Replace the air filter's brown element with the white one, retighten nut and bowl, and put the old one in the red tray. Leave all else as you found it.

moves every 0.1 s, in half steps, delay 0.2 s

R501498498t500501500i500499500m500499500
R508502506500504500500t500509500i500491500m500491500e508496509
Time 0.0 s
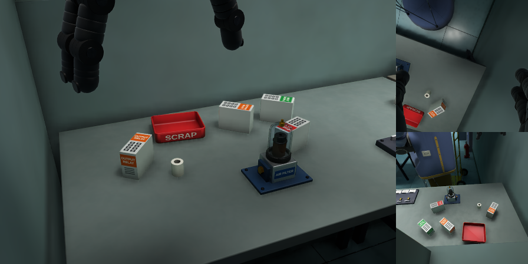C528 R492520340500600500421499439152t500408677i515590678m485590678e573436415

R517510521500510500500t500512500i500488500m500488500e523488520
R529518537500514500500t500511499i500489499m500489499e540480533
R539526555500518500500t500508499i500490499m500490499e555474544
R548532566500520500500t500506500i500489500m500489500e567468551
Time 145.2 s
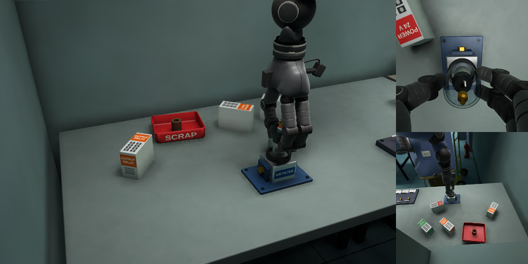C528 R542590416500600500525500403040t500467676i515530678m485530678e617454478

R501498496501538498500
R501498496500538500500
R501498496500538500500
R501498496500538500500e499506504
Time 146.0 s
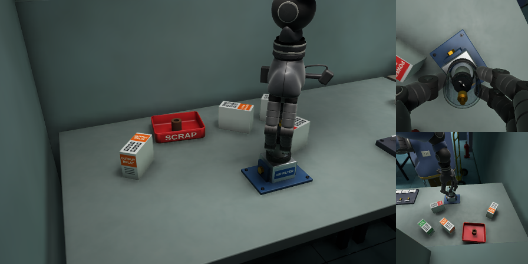C528 R542590416500600500466500406040t500467676i515530678m485530678e616456480

R501498496500538500500e500504503
R499498494500540500500
R499498494503540500500
R499498494501538498500
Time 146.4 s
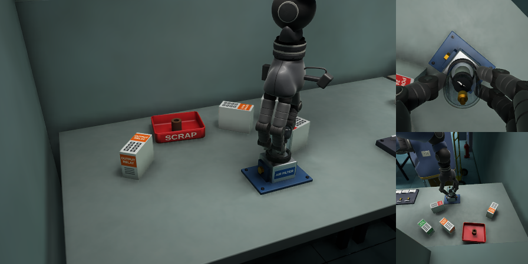C528 R542590416500600499441499419040t500467676i515530678m485530678e617457481

R499498494500538500500
R501498496500538500500
R501498496500540500500e504508505
R498498496501540498500
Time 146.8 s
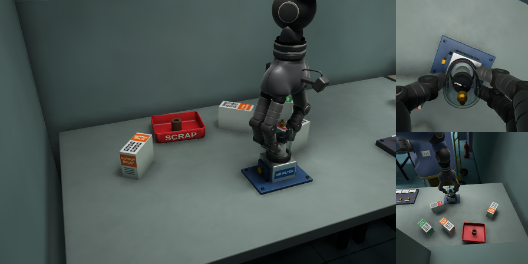C528 R542590416500600500420500440040t500467676i515530678m485530678e616459482

R498498496501540498500
R498498496500532500500
R500498497500518500500
hold
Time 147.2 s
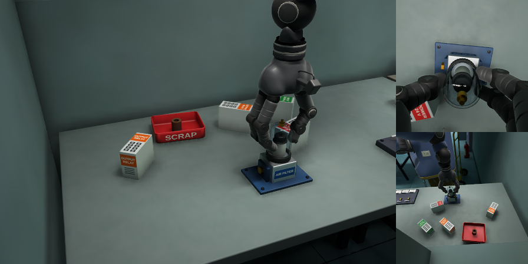C528 R542590416500600500406500465040t500467676i515529678m485530678e616460483

hold
R498498496500518500500e502500501
R498498496500532500500
R498498496500536500500
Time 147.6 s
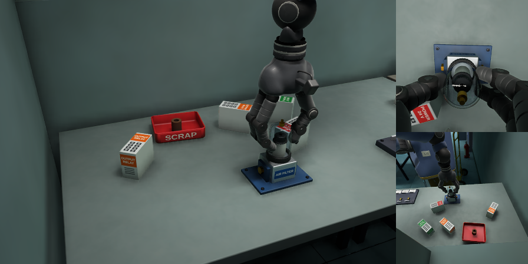C528 R542590416500600499405500469040t500467676i515529678m485530678e616460483

R500498497500500500500
hold
hold
hold
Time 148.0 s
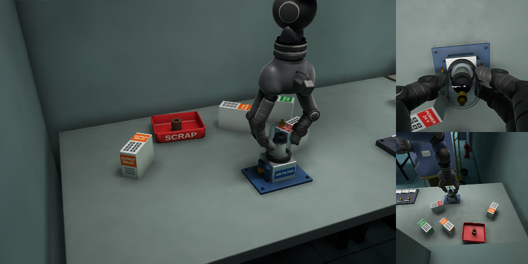C528 R542590416500600499403499477039t500467676i515528678m485529678e617461484

hold
R498498499500502500500
R498498499500510500500
R500498497501518498500
R498498499501520498500e500500500
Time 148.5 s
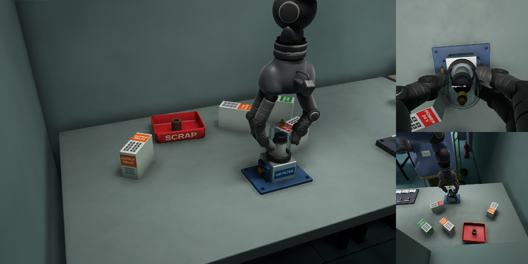C528 R542590416500600499402499478039t500467676i515528678m485529678e617461484

R498498499500520500500
R498498499502518501500
R500498497500496500500
hold
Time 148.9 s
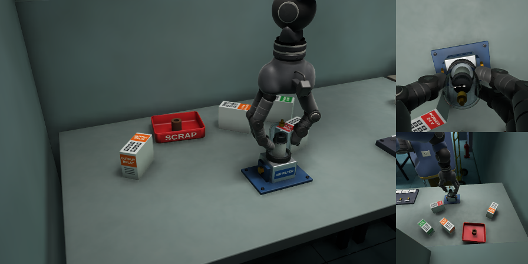C528 R542590416500600499401500488039t500467676i515528678m485530678e617461484

hold
hold
hold
Rt500513496i500491497m500490497
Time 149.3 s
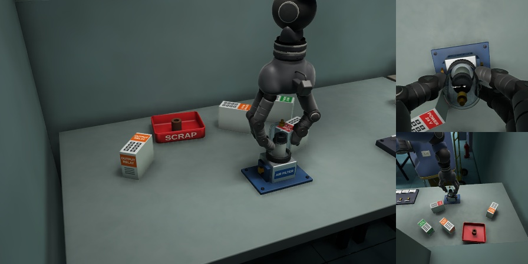C528 R542591416500600499401500485039t500467676i515528678m485529678e617461484

Rt500501500i500499500m500499500
Rt500499500i500501500m500501500
R500494497501502498500t500498500i500503500m500502500
R500482497t500497500i500504500m500503500
R500466497500502500500t500493500i500509500m500508500
R501444498t500485500i500517500m500516500e530470493
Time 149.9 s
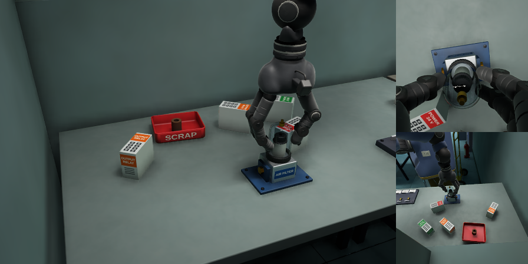C528 R542590416501600499401500486044t500464677i515531678m485532678e616461484

R501430498t500488500e535460487
R498420496t500493500e536458482
R498418496e536460482
R497426498e534464485
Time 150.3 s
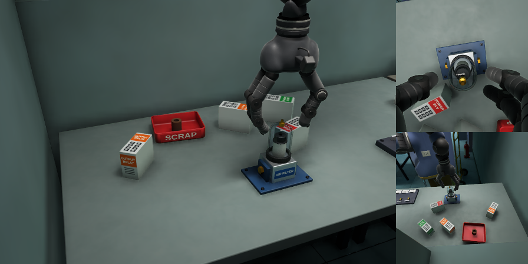C528 R543578416500600499401500486072t500451677i515546678m485546678e622454481

R498436499
R500452497
R500464497
R498480496
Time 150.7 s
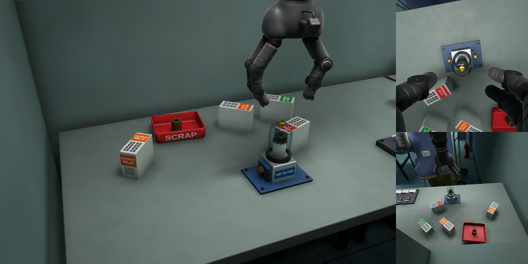C528 R543563416500600499401500486074t500451677i515548678m485548678e629446478

R500492497
R500498497
hold
hold
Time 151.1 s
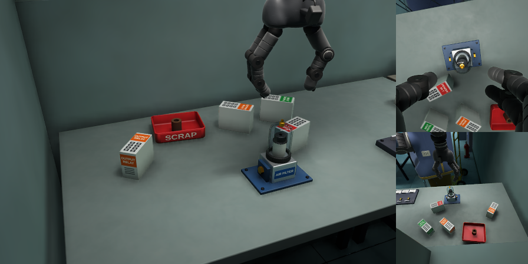C528 R543559416500600499401500486074t500451677i515548678m485548678e631444476

hold
hold
hold
hold
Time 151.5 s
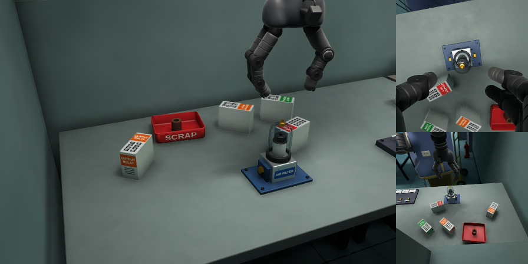C528 R543559416500600499401500486074t500451677i515548678m485548678e631444476

hold
hold
hold
hold
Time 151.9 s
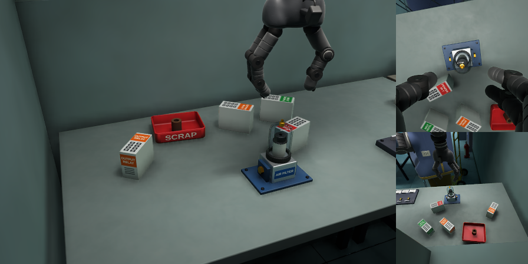C528 R543559416500600499401500486074t500451677i515548678m485548678e631444476

done
